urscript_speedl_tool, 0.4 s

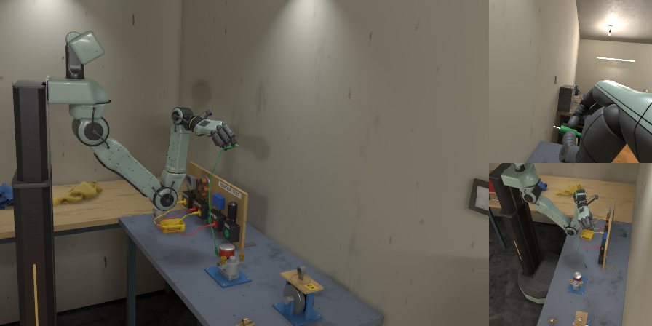R -18 379 1750, 70 70 -14, 34 -49 -80, 0, tips 23 42 129, 25 66 131, 8 54 76, -13 52 68. Base. Camera 830, 2 24 97, 100 -7 0

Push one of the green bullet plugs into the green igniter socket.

speedl(in_tool([-0.170, -0.056, 0.045, -0.31, -0.34, 0.01]), a=5)
rq_move(255)
set_thumb([0.000, 0.000, 0.000])
set_index([0.000, 0.000, 0.000])
set_middle([0.000, 0.000, 0.000])
set_ring([0.000, 0.000, 0.000])
set_base([0.000, 0.000, 0.000])
